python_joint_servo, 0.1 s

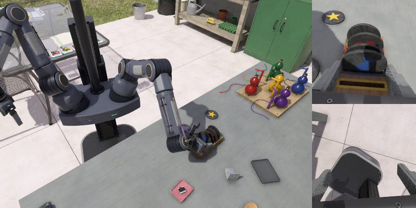R joints 16 -22 -28 129 -29 60 19, 171 -415 934, 0 0 -100, -77 -64 0, 110. L joints 1 59 -9 65 -64 86 -49, 543 426 861, -28 77 -57, 94 35 0, 74. Torso joints 455. Base. Camera 1042 9 1663, -69 24 -68, 33 94 0
right.servo_j([0.273, -0.392, -0.482, 2.243, -0.503, 1.052, 0.340])
right.gripper.move(0.110)
left.servo_j([0.015, 1.026, -0.165, 1.142, -1.113, 1.500, -0.856])
left.gripper.move(0.074)
torso.move(0.455)
base.move(0.000, 0.000, 0.000)

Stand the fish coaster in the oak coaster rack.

left.servo_j([0.021, 1.045, -0.167, 1.141, -1.114, 1.487, -0.843])
left.gripper.move(0.065)
